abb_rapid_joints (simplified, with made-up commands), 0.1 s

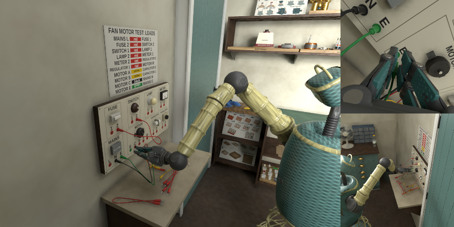R joints 134 -8 34 95 -123 -73 -86, 913 53 956, 91 -39 -14, -22 -73 64, 10. Torso joints 421. Base. Camera 617 921 1500, 15 -93 -34, -99 -17 2
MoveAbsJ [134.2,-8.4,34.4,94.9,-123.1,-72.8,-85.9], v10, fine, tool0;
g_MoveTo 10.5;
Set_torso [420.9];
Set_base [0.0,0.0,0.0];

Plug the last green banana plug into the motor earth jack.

MoveAbsJ [133.6,-8.9,34.9,91.8,-117.3,-73.1,-91.2], v150, fine, tool0;
g_MoveTo 0.0;
Set_base [0.1,0.0,0.0];
